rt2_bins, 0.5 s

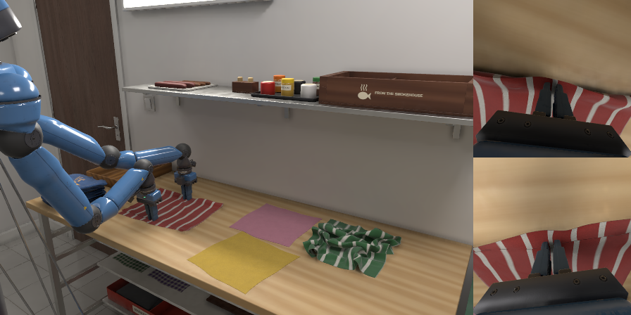R 496 89 15, 11 7 -99, -51 86 0, 11. L 698 209 15, 5 2 -100, 51 -86 1, 11. Base. Camera 104 -1345 724, 46 83 -30, 87 -49 -2

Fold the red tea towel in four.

0 128 128 128 127 127 128 236 128 128 128 129 128 128 235 128 128 128
